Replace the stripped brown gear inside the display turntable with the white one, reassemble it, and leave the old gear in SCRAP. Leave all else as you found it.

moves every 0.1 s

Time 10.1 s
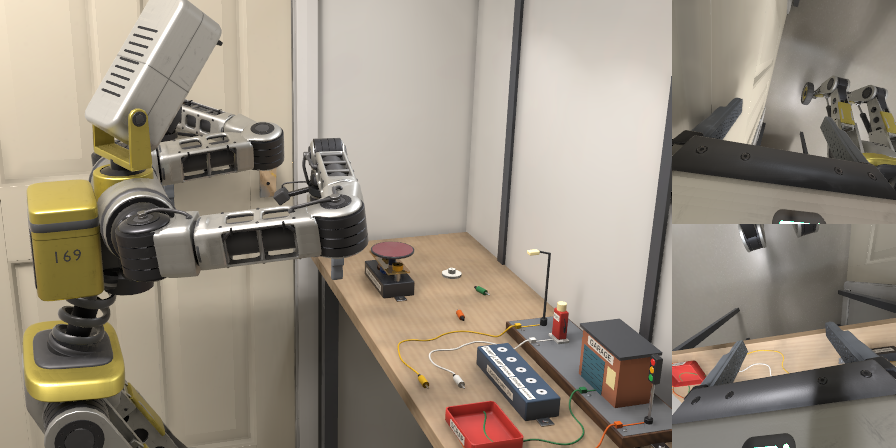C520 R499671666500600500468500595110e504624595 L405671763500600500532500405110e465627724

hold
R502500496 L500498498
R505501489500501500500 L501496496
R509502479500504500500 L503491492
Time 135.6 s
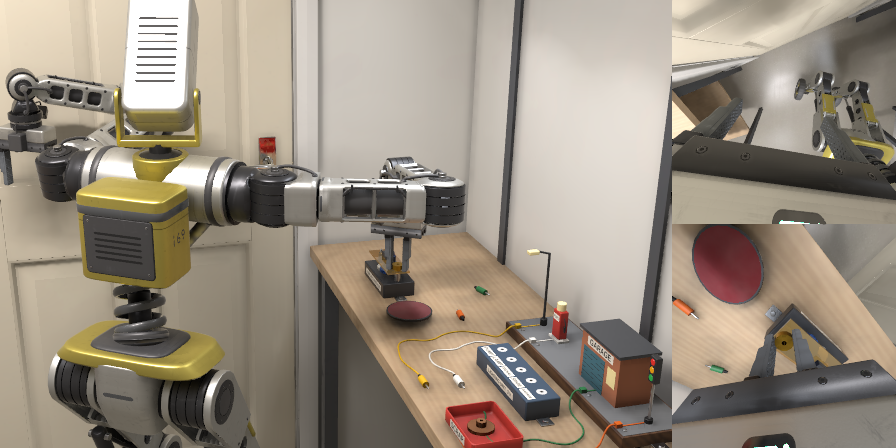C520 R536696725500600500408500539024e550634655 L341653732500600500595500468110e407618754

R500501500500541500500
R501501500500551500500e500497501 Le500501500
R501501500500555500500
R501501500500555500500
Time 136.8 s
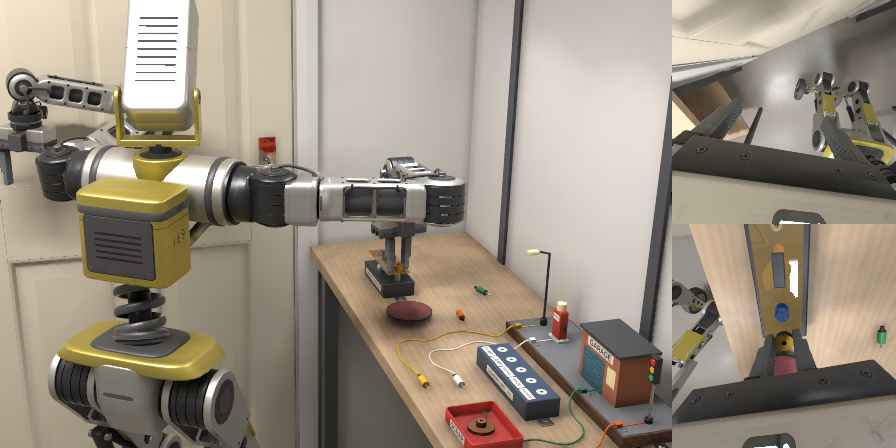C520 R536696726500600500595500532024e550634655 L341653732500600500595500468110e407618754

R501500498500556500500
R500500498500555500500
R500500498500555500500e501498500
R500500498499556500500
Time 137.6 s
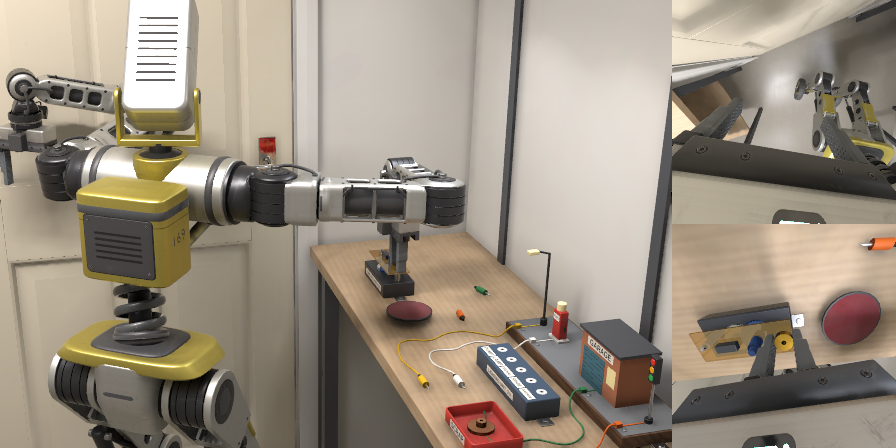C520 R536696725500600501524501403024e550634654 L341653732500600500595500468110e407618754

R500500499500546500500e501498501
R501500499499535500500
R501500499499521500500
hold
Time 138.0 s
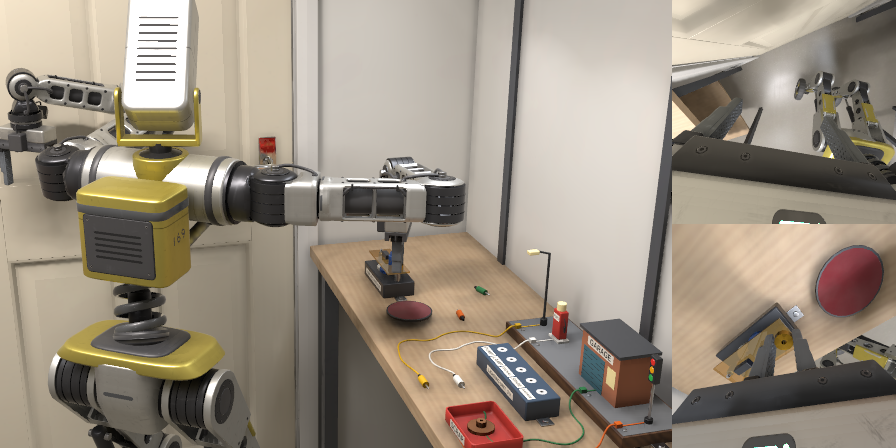C520 R536696725500600500482500402024e550634655 L341653732500600500595500468110e407618754

hold
hold
R501500499500501500510
R501500499500501500507
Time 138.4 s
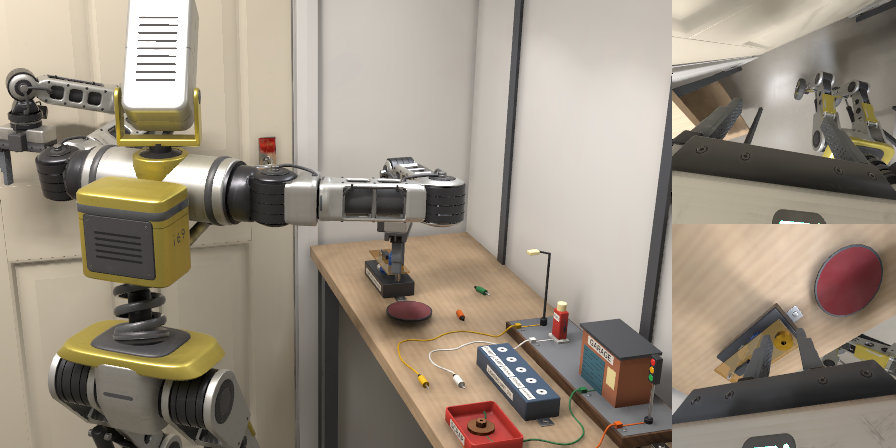C520 R537696725500600500481500402032e550634655 L341653732500600500595500468110e407618754

hold
hold
R499497500
R499491500
R500484498500499500500
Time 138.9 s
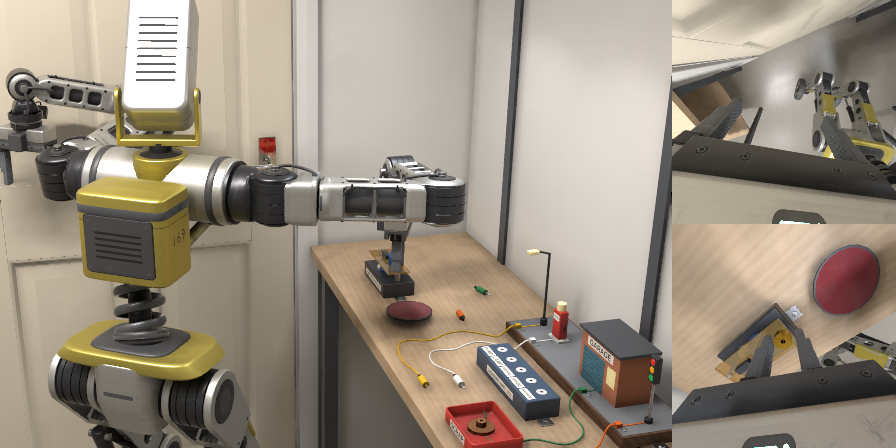C520 R536695725500600500481500402031e550633654 L341653732500600500595500468110e407618754

R501480493
R503482482500496500500
R506488468500493500500
R508497458500490500540
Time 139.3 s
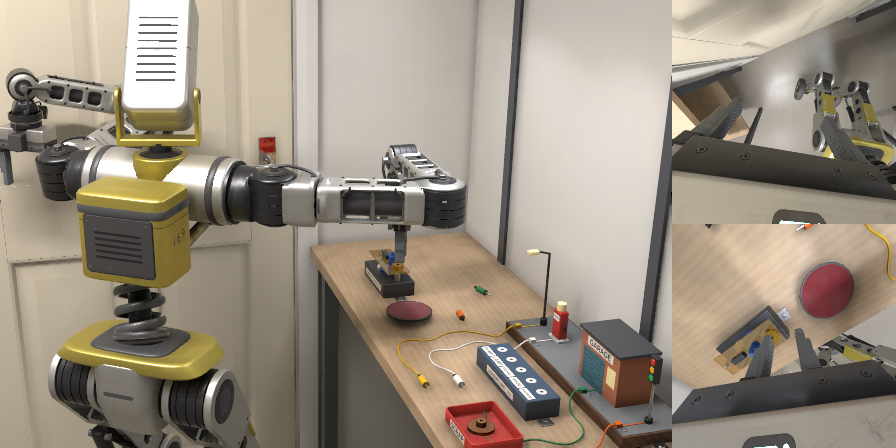C520 R538687717501600500486500401031e549632646 L341653732500600500595500468110e407618754

R508507455500489501540
R506516461500490501540e489505460
R505523470499491500540e490506471
R504526480499493500539e493505482 Le500500500
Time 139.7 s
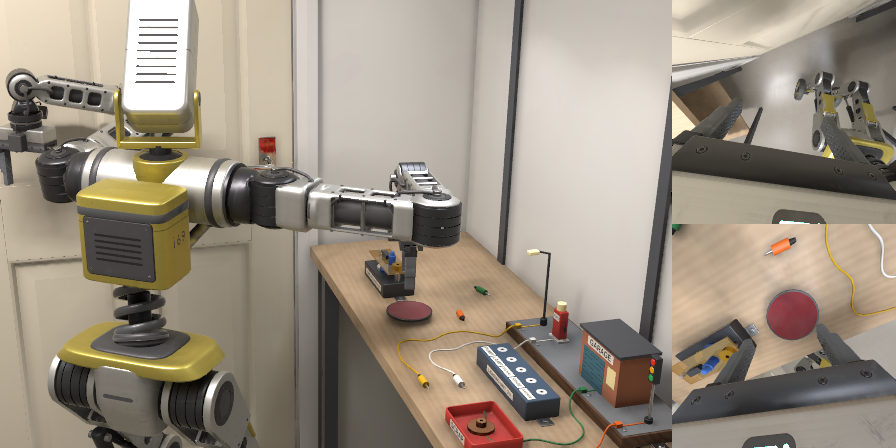C520 R541693700500600500502500400101e545634628 L341653732500600500595500468110e407618754

R502525490500495500500
R501519496500497500500
R500513498
R500507500
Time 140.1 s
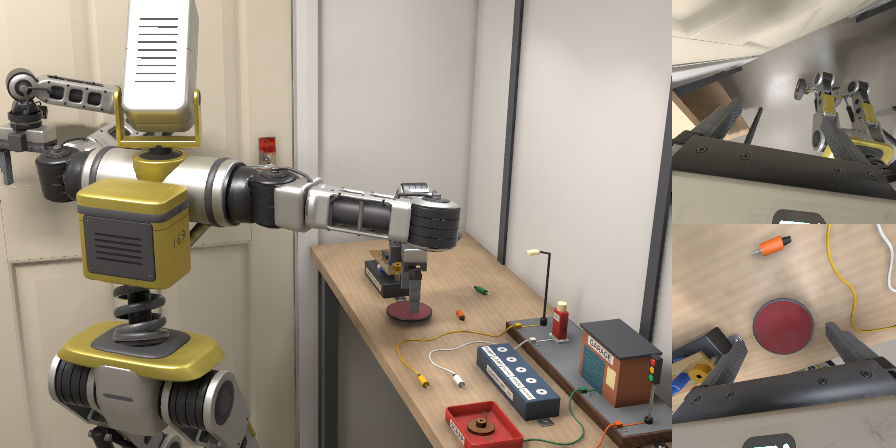C520 R541702697500600500507500400110e544635626 L341653732500600500595500468110e407618754

hold
hold
hold
R500505501
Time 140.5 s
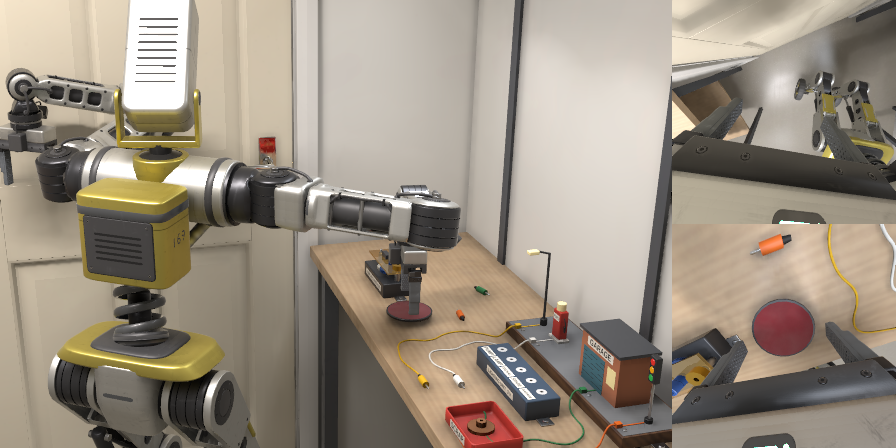C520 R541703697500600500507500400110e544635627 L341653732500600500595500468110e407618754

R500511501
R500515500
R500515500
R500512500
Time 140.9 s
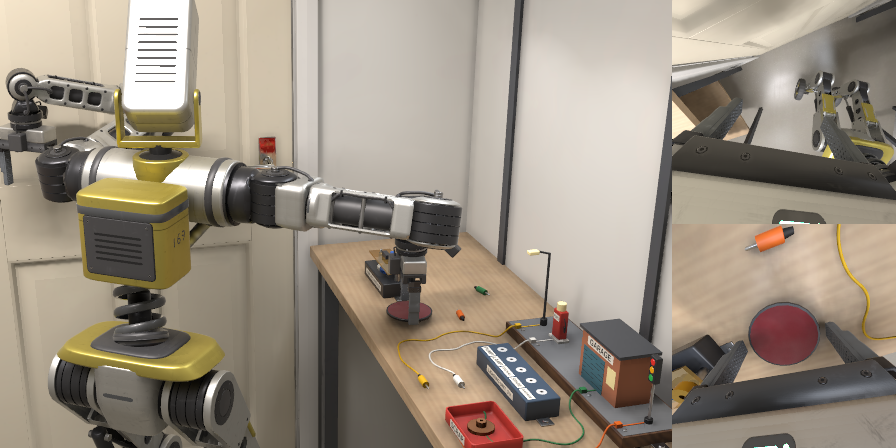C520 R541709698500600500507500400110e545635628 L341653732500600500595500468110e407618754

R500508500
hold
hold
R500500500500500499460
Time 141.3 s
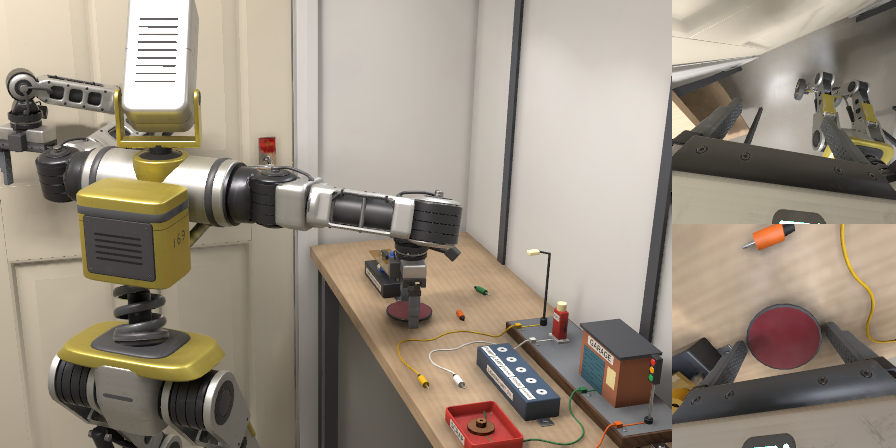C520 R541710698500600500507500400110e545635629 L341653732500600500595500468110e407618754

R500500500500500499460
R500500500500499500460
R500500500500499500490
R500500500500500500490
R500500500500500500490
